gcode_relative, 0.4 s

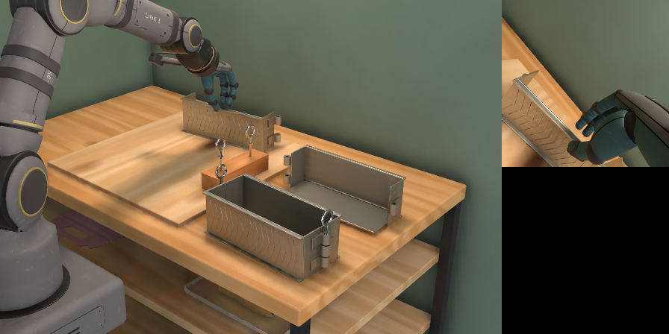R 628 136 97, 15 2 -99, 98 11 15, 17, tips 13 25 104, 18 54 106, 3 54 105. Base. Camera -359 -805 600, 68 59 -43, 66 -75 0

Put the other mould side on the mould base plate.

G91 G1 X2.1 Y0.9 Z-26.2 A0.0 B0.0 C0.0 S5.0
M100 (thumb) 1.4 5.1 -2.4
M100 (index) 0.0 -3.2 -2.4
M100 (middle) 0.0 -1.0 -1.4
